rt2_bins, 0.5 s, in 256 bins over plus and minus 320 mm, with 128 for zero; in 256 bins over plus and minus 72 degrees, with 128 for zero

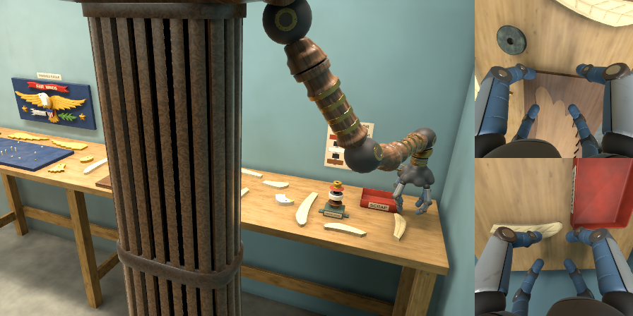R 537 -661 935, 0 0 -100, 68 -73 0, 72, tips 0 -46 179, 46 0 179, 0 45 179, -46 0 179. L 486 211 935, -1 1 -100, -60 -80 0, 113, tips 0 72 179, 61 0 179, 0 -61 179, -61 0 179. Base. Camera -899 -510 1664, 85 35 -38, 38 -92 0

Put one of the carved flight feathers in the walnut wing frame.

0 121 132 126 128 128 64 161 128 128 128 128 128 128 128 128 128 128 128 128 153 78 127 128 128 130 149 128 122 128 125 128 128 128 131 128 131 128 128 128 128 128
